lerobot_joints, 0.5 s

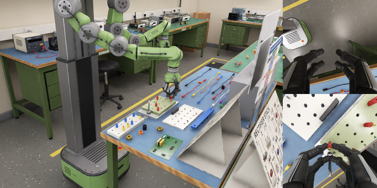R joints -33 39 16 35 144 110 -47, 560 113 863, 0 0 -100, -71 -71 0, 6, tips 19 -11 146, 18 11 146, -18 5 143, -18 -6 143. L joints 70 -13 58 66 121 147 -60, 220 580 920, 0 0 -100, 36 93 0, 30, tips 18 23 146, 18 -23 147, -18 -23 147, -18 23 147. Torso joints 761. Base. Camera 1146 -1034 1472, -52 74 -43, 81 58 3
{"right_j1.pos": -32.9, "right_j2.pos": 38.7, "right_j3.pos": 16.4, "right_j4.pos": 35.4, "right_j5.pos": 144.4, "right_j6.pos": 109.9, "right_j7.pos": -47.4, "right_grip.pos": 5, "right_thumb_x.pos": 18.7, "right_thumb_y.pos": -11.0, "right_thumb_z.pos": 145.9, "right_index_x.pos": 18.4, "right_index_y.pos": 11.4, "right_index_z.pos": 145.7, "right_middle_x.pos": -18.4, "right_middle_y.pos": 5.2, "right_middle_z.pos": 143.2, "right_ring_x.pos": -18.4, "right_ring_y.pos": -5.6, "right_ring_z.pos": 143.3, "left_j1.pos": 70.2, "left_j2.pos": -12.7, "left_j3.pos": 58.5, "left_j4.pos": 66.4, "left_j5.pos": 121.1, "left_j6.pos": 146.7, "left_j7.pos": -60.2, "left_grip.pos": 24, "left_thumb_x.pos": 18.4, "left_thumb_y.pos": 22.7, "left_thumb_z.pos": 146.4, "left_index_x.pos": 18.4, "left_index_y.pos": -23.0, "left_index_z.pos": 146.8, "left_middle_x.pos": -18.4, "left_middle_y.pos": -23.0, "left_middle_z.pos": 146.8, "left_ring_x.pos": -18.4, "left_ring_y.pos": 22.8, "left_ring_z.pos": 146.8, "t1.pos": 760.8, "forward.pos": 0.0, "left.pos": 0.0, "turn_left.pos": 0.0}

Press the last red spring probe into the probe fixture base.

{"right_j1.pos": -32.8, "right_j2.pos": 40.1, "right_j3.pos": 14.1, "right_j4.pos": 34.3, "right_j5.pos": 145.8, "right_j6.pos": 107.0, "right_j7.pos": -46.1, "right_grip.pos": 0, "right_thumb_x.pos": 18.1, "right_thumb_y.pos": 13.7, "right_thumb_z.pos": 132.2, "right_index_x.pos": 18.4, "right_index_y.pos": -23.1, "right_index_z.pos": 124.1, "right_middle_x.pos": -18.4, "right_middle_y.pos": -22.2, "right_middle_z.pos": 125.8, "right_ring_x.pos": -18.4, "right_ring_y.pos": 21.3, "right_ring_z.pos": 126.0, "left_j1.pos": 70.1, "left_j2.pos": -12.6, "left_j3.pos": 58.4, "left_j4.pos": 66.4, "left_j5.pos": 121.1, "left_j6.pos": 146.7, "left_j7.pos": -60.1, "left_grip.pos": 24, "left_thumb_x.pos": 18.4, "left_thumb_y.pos": 22.8, "left_thumb_z.pos": 147.2, "left_index_x.pos": 18.4, "left_index_y.pos": -23.2, "left_index_z.pos": 147.0, "left_middle_x.pos": -18.4, "left_middle_y.pos": -23.2, "left_middle_z.pos": 147.0, "left_ring_x.pos": -18.4, "left_ring_y.pos": 23.3, "left_ring_z.pos": 147.0, "t1.pos": 760.8, "forward.pos": 0.0, "left.pos": 0.1, "turn_left.pos": 0.0}
